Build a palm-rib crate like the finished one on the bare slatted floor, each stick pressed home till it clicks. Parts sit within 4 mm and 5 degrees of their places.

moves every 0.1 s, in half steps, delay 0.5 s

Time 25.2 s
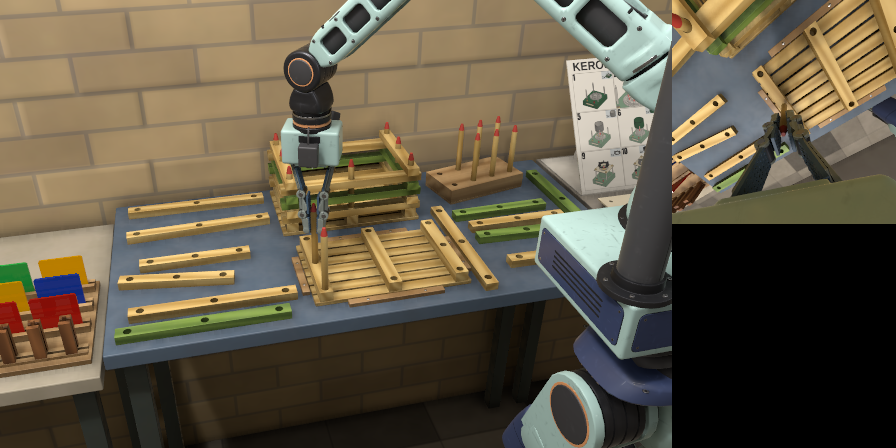C530 R484649510500600499599500488012e546523481

R500436500
R502414500
R514410512
R533420533
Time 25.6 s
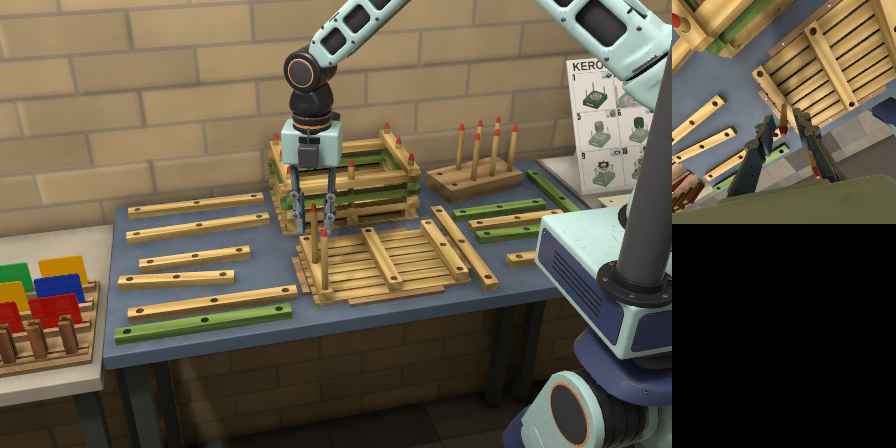C530 R484649510500600499599500488034e546523481

R553442552
R568464565500500498500
R576482568
R575492570
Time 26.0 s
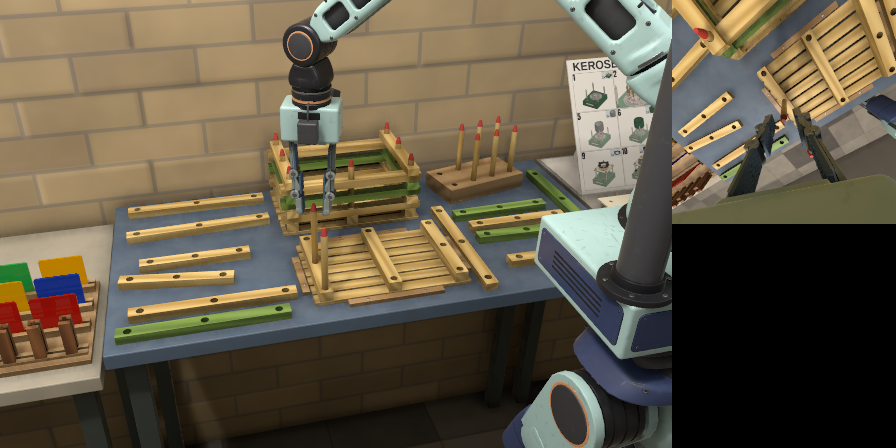C530 R484636510500600499599500488034e551517479

R575498572
R575502570
R577506573
R577508571
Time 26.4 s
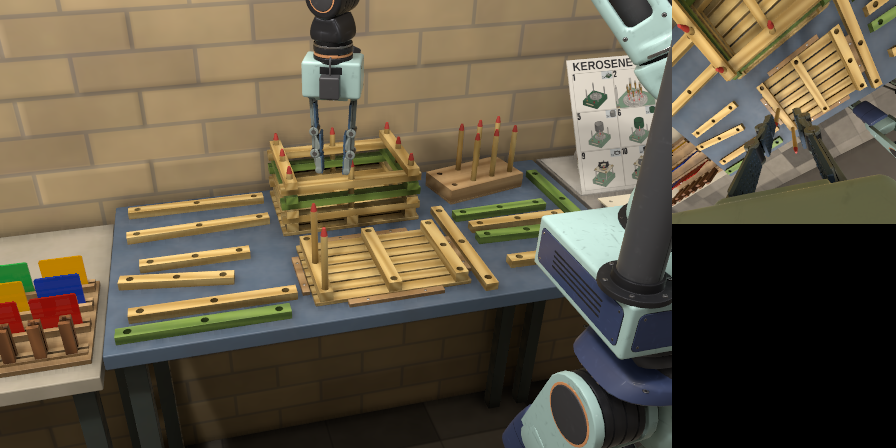C530 R495622520500600499599500488034e561509480

R575510570
R577512571
R575514572
R575512572
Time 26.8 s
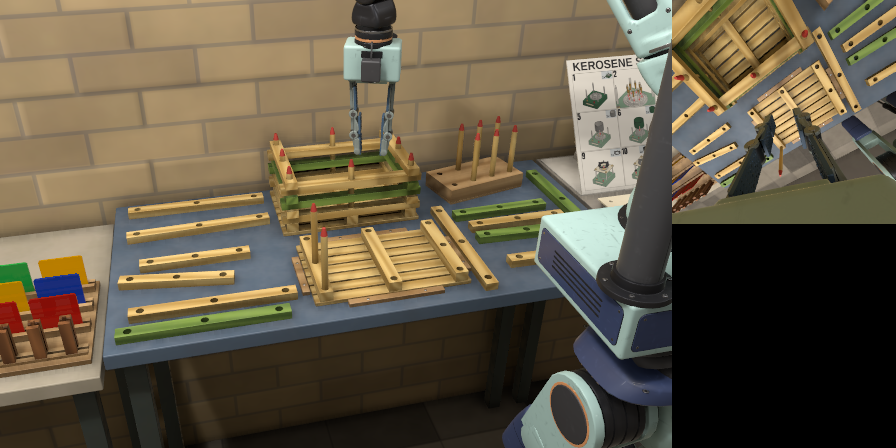C530 R512621535500600499599500488034e569507486

R575512570
R577514571
R575514570
R575514570
